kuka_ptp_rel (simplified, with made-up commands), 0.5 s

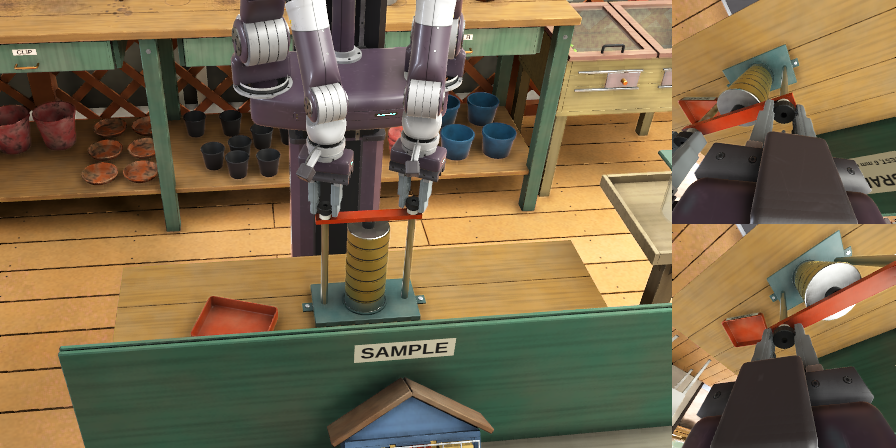R joints -16 14 33 98 0 34 -145, 409 -86 266, 1 0 -100, 32 95 0, 30. L joints -17 19 24 105 0 32 166, 409 85 267, 1 -1 -100, 50 87 0, 29. Torso joints 834. Base. Camera 1605 -217 1168, -78 10 -62, 11 99 2

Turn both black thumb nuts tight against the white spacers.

R: PTP_REL {A1 -0.07, A2 0.36, A3 -0.19, A4 -0.32, A5 -0.45, A6 0.28, A7 59.66}
R: GRIP(20.1)
L: PTP_REL {A1 0.12, A2 0.04, A3 0.32, A4 -0.48, A5 0.18, A6 0.34, A7 -59.40}
L: GRIP(20.5)
